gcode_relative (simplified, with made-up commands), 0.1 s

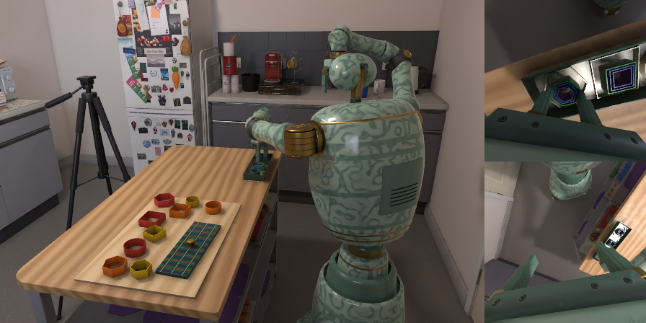R 387 -140 394, 0 0 -100, 0 100 0, 110. L 652 68 29, 0 0 -100, -33 94 0, 44. Base. Camera -877 953 695, 83 -42 -36, -46 -89 -2

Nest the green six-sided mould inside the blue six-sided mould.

T2 G91 G1 X0.0 Y0.0 Z0.0 A0.0 B0.0 C0.0 S38.3
